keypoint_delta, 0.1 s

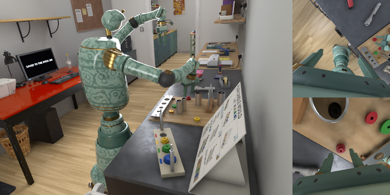R 246 516 1251, -9 99 14, -87 -1 -49, 51. L 108 201 1543, 0 100 0, 24 0 -97, 110. Base. Camera 569, -3 38 92, 100 8 0

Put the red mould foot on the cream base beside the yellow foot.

R500503500 L500500500 B500500500
